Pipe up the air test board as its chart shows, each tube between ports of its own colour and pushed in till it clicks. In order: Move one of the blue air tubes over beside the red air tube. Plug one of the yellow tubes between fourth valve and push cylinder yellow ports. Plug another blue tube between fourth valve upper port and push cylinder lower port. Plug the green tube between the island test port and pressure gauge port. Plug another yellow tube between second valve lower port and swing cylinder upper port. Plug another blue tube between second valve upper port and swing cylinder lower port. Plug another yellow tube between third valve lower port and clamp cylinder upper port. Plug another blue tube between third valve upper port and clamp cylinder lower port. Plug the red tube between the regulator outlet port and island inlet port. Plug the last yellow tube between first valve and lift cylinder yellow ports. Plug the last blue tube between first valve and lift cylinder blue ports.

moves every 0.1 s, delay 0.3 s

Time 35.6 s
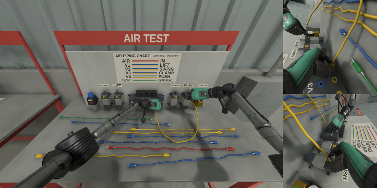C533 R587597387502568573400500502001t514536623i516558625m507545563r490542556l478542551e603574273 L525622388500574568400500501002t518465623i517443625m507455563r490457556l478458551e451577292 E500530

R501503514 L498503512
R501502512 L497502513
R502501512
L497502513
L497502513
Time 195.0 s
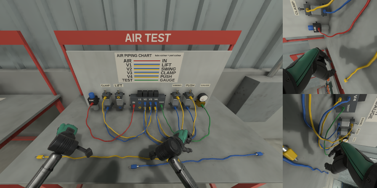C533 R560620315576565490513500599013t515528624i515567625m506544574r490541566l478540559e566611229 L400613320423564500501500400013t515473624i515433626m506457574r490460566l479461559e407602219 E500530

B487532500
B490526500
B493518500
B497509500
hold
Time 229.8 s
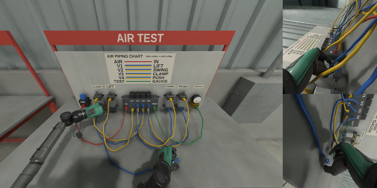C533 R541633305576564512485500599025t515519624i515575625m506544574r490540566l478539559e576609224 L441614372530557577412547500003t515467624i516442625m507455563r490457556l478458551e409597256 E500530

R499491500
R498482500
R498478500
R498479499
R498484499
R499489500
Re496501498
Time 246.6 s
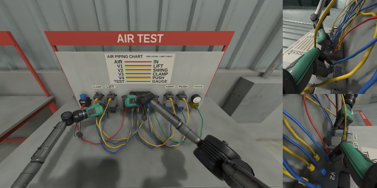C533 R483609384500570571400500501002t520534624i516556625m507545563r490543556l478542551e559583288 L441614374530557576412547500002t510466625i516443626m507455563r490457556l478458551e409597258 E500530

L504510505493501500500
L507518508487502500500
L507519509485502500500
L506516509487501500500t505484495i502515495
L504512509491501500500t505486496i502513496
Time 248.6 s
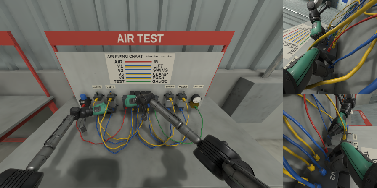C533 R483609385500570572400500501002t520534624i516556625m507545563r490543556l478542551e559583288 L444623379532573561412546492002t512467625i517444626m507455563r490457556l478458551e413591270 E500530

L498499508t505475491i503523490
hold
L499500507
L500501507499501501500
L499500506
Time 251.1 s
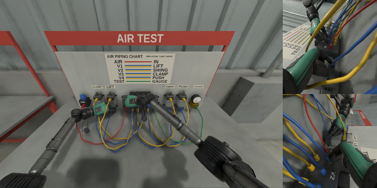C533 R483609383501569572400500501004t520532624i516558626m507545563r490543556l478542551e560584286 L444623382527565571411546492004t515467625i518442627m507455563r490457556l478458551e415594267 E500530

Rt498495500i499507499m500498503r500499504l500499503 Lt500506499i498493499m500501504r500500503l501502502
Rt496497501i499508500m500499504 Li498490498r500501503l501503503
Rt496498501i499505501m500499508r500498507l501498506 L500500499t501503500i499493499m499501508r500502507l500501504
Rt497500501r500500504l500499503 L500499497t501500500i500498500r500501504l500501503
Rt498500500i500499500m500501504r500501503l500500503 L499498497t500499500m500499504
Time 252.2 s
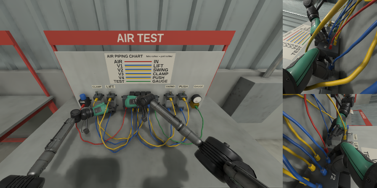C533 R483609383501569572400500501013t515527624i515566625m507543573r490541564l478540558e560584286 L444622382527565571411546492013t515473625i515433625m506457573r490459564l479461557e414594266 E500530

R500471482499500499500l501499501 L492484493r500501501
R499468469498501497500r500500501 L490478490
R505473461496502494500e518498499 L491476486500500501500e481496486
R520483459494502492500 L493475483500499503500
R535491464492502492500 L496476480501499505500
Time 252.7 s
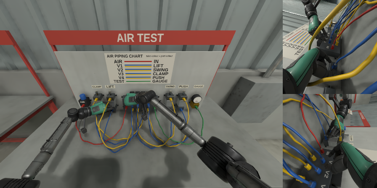C533 R483601378501570571400501501013t515527624i515567625m506543574r490540566l479539560e562583286 L441618380527565571411546492013t515473625i515433625m506457574r490460566l479461559e412594264 E500530

R546495471491503494500 L499478479501498507500
R551495477491504498500 L500480477501498507500
R554495480493504503500 L499480476501498507500m499499501
R555496481495504507500 L496482475501498507500m500499501
R555496481498505509500 L494484475500498508500
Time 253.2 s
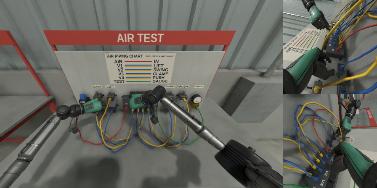C533 R499594359512577563401512505013t515527624i515567625m506543574r490540566l479539560e576583283 L438606370519566572408538490013t515473625i515434625m506457574r490460566l479461559e402592254 E500530

R555497482500504509500 L491486475500498508500
R556497484501504510500 L488487476501498507500
R556498484503504509500e542491449 L486489476501498507500
R556498484505504508500e539486446 L485490477500498507500
R555498483506504505500e536478445 L484491477500498508500
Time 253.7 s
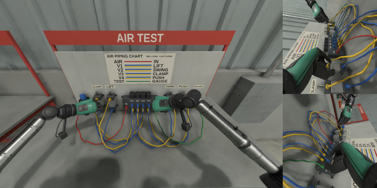C533 R527592350505580560401498512013t515527624i515567625m506543574r490540566l479539560e599584267 L435598357507567574404525486013t515473625i515434625m506456575r490460566l479461559e391586243 E500530

R554497484508504501500e532471447 L483491477500498508500
R553497484508503497500e524470451 L483491477500498508500
R552497485507502493500e514481455 L483492478500498507500
R549497487506502492500 L483492480501498507500
R545498488505502492500 L484494482500498507500
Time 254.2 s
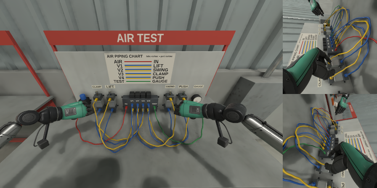C533 R558590341504572569402488518013t515527624i515567625m506543574r490540566l479539560e621572234 L425592344494566575402511483013t515473625i515434625m506456575r490460566l479461559e383578227 E500530

R538498490504502493500 L487495485500498506500
R529499493503502494500 L491496489500498504500
R519500496 L494498493
R509500498
R503500500500500499500
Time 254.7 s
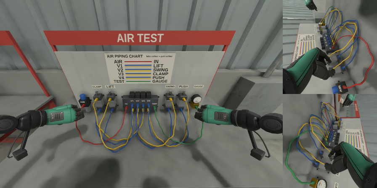C533 R579589335514565575402497520013t515527624i515567625m506543574r490540566l479539560e620573220 L419589336486564575402501480013t515473625i515434625m506456575r490460566l479461559e383578219 E500530

hold
hold
hold
hold
hold
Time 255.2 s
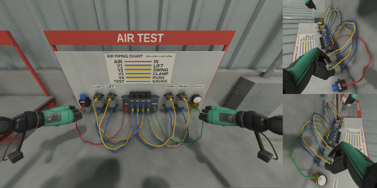C533 R582589334516564575402500521013t515527624i515567625m506543574r490540566l479539560e619574217 L418588334484564575402500479013t515473625i515434625m506456575r490460566l479461559e384578217 E500530

hold
hold
hold
hold
hold
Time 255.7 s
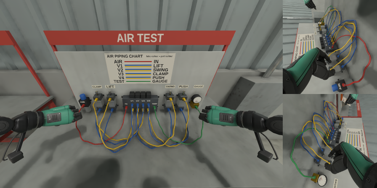C533 R582589334516564575402500521013t515527624i515567625m506543574r490540566l479539560e619574217 L418588334484564575402500479013t515473625i515434625m506456575r490460566l479461559e384578217 E500530

hold
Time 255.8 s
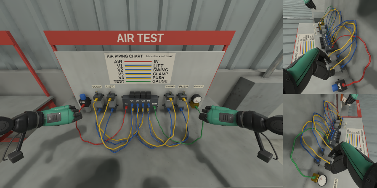C533 R582589334516564575402500521013t515527624i515567625m506543574r490540566l479539560e619574217 L418588334484564575402500479013t515473625i515434625m506456575r490460566l479461559e384578217 E500530

hold
hold
hold
hold
hold
hold
hold
L500499500500500501500
done
